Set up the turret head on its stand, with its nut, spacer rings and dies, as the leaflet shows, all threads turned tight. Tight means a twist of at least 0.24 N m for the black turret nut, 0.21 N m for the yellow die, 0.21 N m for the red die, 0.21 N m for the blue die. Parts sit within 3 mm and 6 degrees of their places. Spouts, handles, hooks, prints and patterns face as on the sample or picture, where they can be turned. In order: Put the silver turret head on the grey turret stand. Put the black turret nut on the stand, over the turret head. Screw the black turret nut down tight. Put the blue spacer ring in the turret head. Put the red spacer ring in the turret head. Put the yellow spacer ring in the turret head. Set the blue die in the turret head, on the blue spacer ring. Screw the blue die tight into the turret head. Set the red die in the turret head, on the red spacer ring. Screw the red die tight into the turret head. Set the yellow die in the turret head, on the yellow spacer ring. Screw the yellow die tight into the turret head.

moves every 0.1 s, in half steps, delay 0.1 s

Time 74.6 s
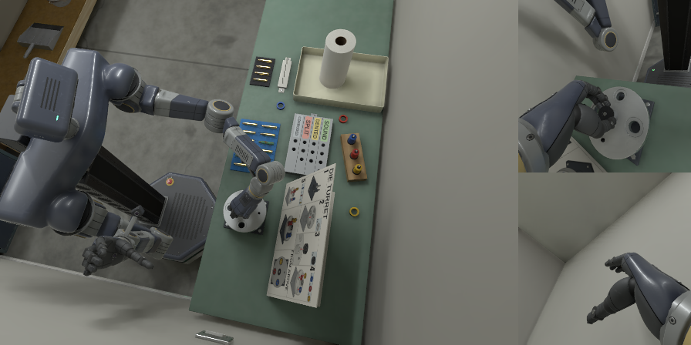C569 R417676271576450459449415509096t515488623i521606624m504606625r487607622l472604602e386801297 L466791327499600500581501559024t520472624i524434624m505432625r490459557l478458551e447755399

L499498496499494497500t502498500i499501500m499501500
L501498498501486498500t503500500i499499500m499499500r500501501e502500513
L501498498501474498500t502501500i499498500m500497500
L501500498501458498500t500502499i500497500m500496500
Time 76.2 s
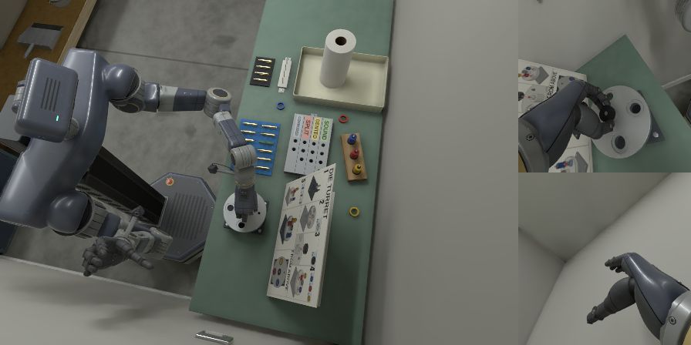C569 R417676271576450459449415509096t515488623i521606624m504606625r487607622l472604602e386801297 L466791326500600500505500600026t515474624i524433625m506433624r490459564l479461558e443766418

L497498501500564500500t502465485r500500497l501500497
L496498501500576500500t499468487i497520493m501515494l500500498e517462449
L493498502500580500500t494473490i498517495m500512495r500500497l500500498
L495498502500574500500t489477492i499514496m500508497l500500498
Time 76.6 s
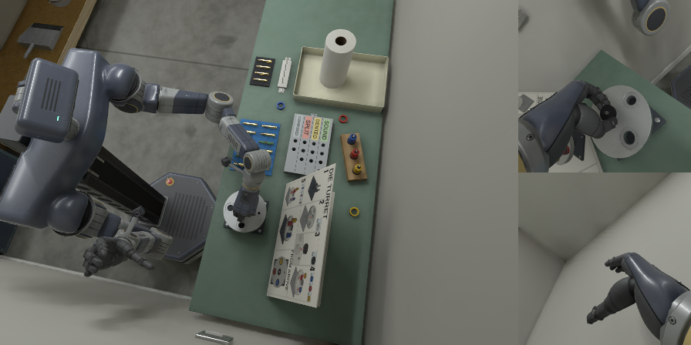C569 R417676271576450459449415509096t515488623i521606624m504606625r487607622l472604602e386801298 L466791326500600500547500588024t524473624i523432625m506435624r490460560l479461554e445761411

L499498502500558500500t487482494i499510497m501507497r500499497l500499498
L501498503500538500500t484485495i500509498m501506498
Lt484488496i500506498m501506498l500499499
L503498497499504497500i500505499m501508498r500499499l500499499
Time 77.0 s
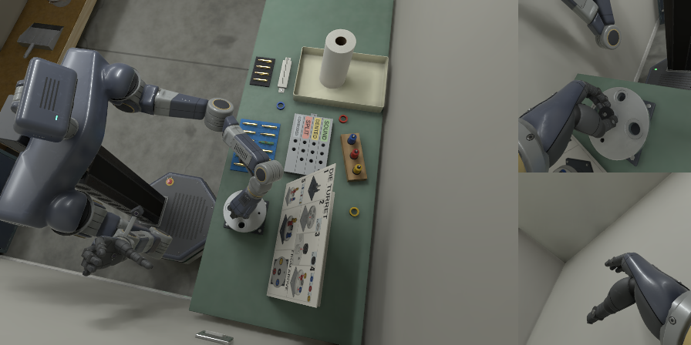C569 R417676271576450459448415509096t515488623i521606624m504606625r487607622l472604602e386801298 L465791327499600500580501560021t524471623i524436625m505433625r490459557l479460552e447755400

Lt487486496m501509497
Lt489482494i498508498m500511496r499499499l500499499
L501500498500498500500t494490497i499504499m500506498
L501500496500494500500t500499500i500501500m500501500r500501500l500501500
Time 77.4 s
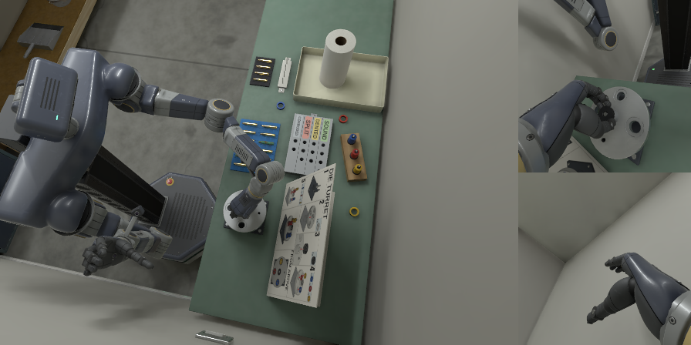C569 R417676271576450459449415509096t515488623i521606624m504606625r487607622l472604602e386801298 L466791326499600500581500559025t518473624i525435625m506432625r490458556l478459551e447754399

L501500496501490498500t501501500i500499500m500499500l500501501
L501500498501486498500t500502500i500497500m500497500
L500498500498484499500t499503500i500496500m500496500
L500496500498486499500t498506500i500492500m500494500r500500502l501500502
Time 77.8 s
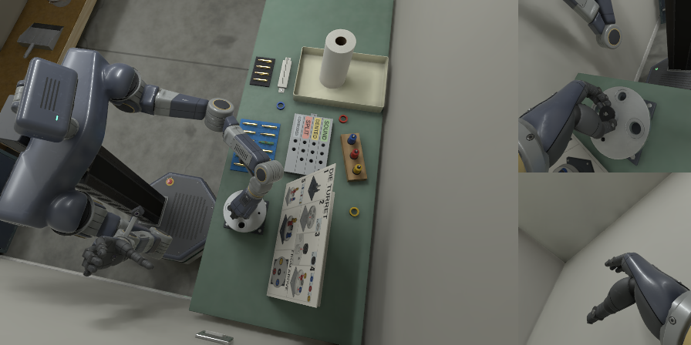C569 R417676271576450459449415509096t515488623i521606624m504606625r487607622l472604602e386801298 L466791326499600501577500564029t520475624i525433625m506430625r490459557l478459551e447755401

L499492502501488498500t496507500i499492500r500501505l501502503
L497486501501484498500t496504500i499495500r500501505l501501505e503496516
L497480501500478500500l500501503
L497478501500472500500r500500502l500500502
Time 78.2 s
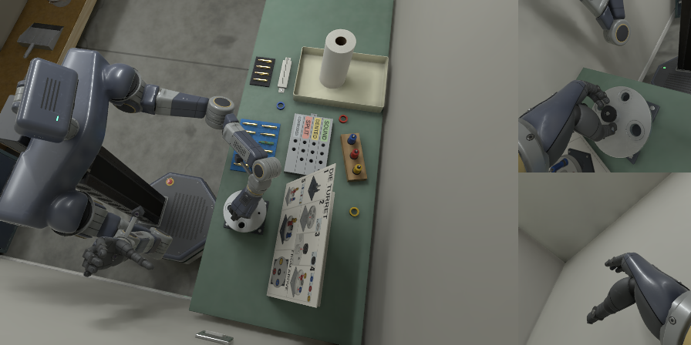C569 R417676271576450459449415509096t515488623i521606624m504606625r487607622l472604602e386801298 L466789326500600500569500572043t517482624i524424625m506425625r490460561l479461555e447756404

L497480501500474500500r500500502l500500502
L497484501500480500500r500500502
L497490501500488500500r500500502l501500502
Lr500500502
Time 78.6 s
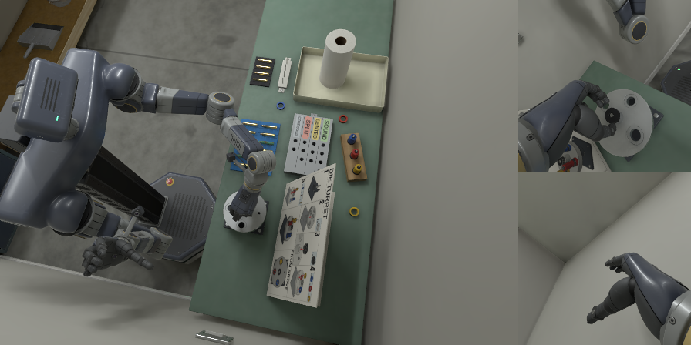C569 R417676271576450459449415509096t515488623i521606624m504606625r487607622l472604602e386801298 L466785326500600500555500584043t516482624i524424625m506424625r490460564l478461558e447757408

L499498502l500500501
Ll500500501
hold
hold
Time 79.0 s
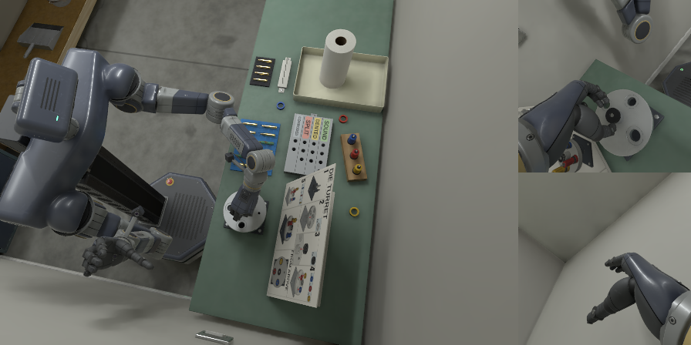C569 R417676271576450459449415509096t515488623i521606624m504606625r487607622l472604602e386801298 L466785326500600500553500585043t516482624i524424625m506424625r490460566l479461559e447757409

L497500501500494500500
L497502501500486500500t500495500i500503500m500502500l500500499
L497506501498476499500t499500500i500501500m501500500l501500500
L497510501498470499500t500494499i500503499m500503499l500500499
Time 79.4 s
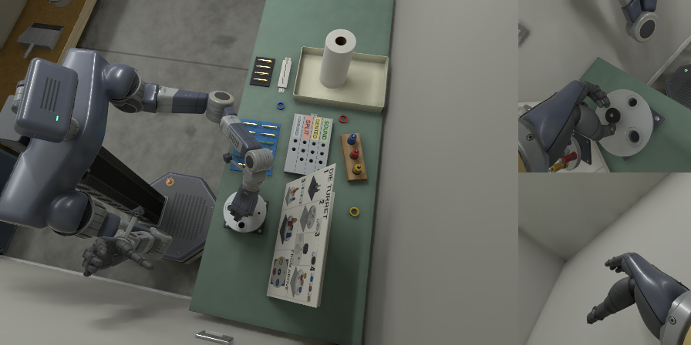C569 R417676271576450459449415509096t515488623i521606624m504606625r487607622l472604602e386801298 L466785326500600500547500588039t516480624i524426625m506425625r490460566l479461559e447758410

L497512501500466500500t500501500i500499500m500501500l500500501e495514528
L497510501500462500500i500499500
L499510502500462500500m500499501
L497512501500464500500m500499500
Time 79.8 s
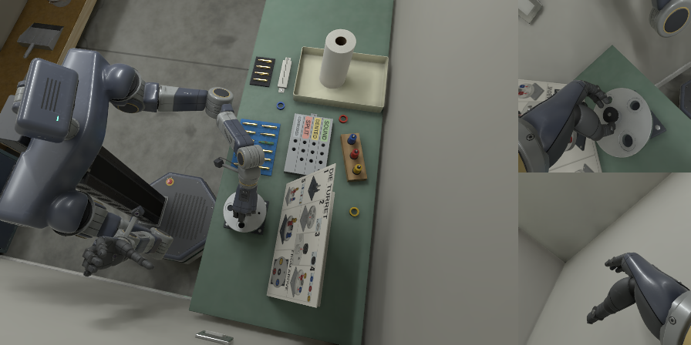C569 R417676271576450459449415509096t515488623i521606624m504606625r487607622l472604602e386801297 L466788326500600500521500598039t515480624i524426625m506426625r490460566l479461560e445762416

L497512501500464500500
L497510501500466500500t500496500i500504500m500505500
L497506501500474500500t500495500i500510500m500507500
L497504501501484498500i500507500m500505500
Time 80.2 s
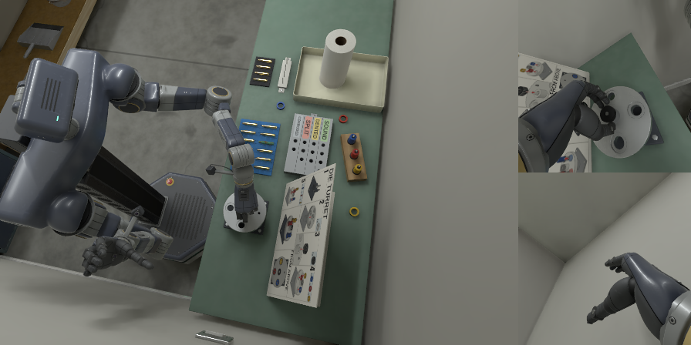C569 R417676271576450459449415509096t515488623i521606624m504606625r487607622l472604602e386801297 L466790326499600500495500600036t515478624i524428625m506428625r490460566l479461560e443765420

Lt500496500i500505500m500505500
L499500502500500500500t500494499i499503499m500503499l500500499
L499500502500498500500t502478494i498511497m500511496r500499498l500500498
L499500502500496500500t503470489i498515495m499514494r500500497l501500497
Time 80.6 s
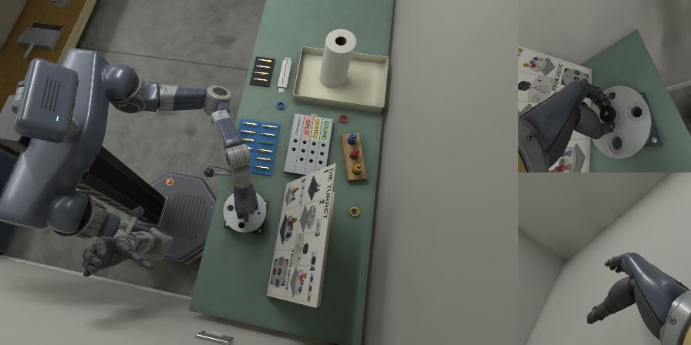C569 R417676271576450459449415509096t515488623i521606624m504606625r487607622l472604602e386801297 L466791326500600500490500599028t515476624i524433625m506432625r490460566l478461559e442766420

Lt503471490r500500497
L499500502500504500500t504469489i498517495m499516494r500500497l501499497
L499498502500518500500t505467487i497518494m500517493r500500497
L500498500500532500500t505465485i496519493m500518492r500500497l500500498
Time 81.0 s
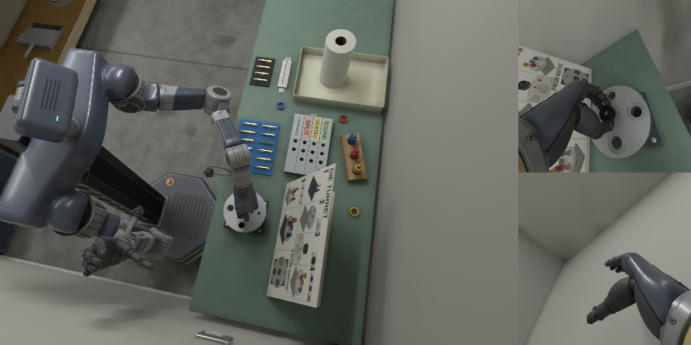C569 R417676271576450459449415509096t515488623i521606624m504606625r487607622l472604602e386801297 L466791326500600500492500600025t515474624i525434625m505433625r490460562l479460556e442766420

L497500501500550500500t503467487i497518494m500517493r500500497l500500498e511480480
L497500501500564500500t500475492i498515496m500512496l500500498
L496500501500558500500t496477492i498515496m501510496r500499497l500499498
L493498502500542500500t493476492l500499498
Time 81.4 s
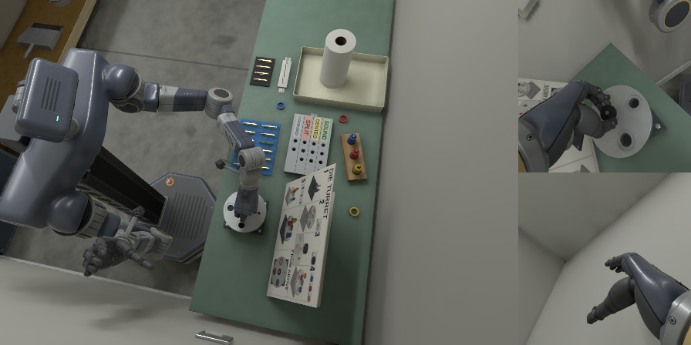C569 R417676271576450459449415509096t515488623i521606624m504606625r487607622l472604602e386801297 L467791326500600500530500595024t524473624i524432625m505436625r491460558l479460553e444763416

L492498504500524500500t490476492
Lt488478493m501508497r499499499l500499499
Lt487479493i499514496l500499499
hold
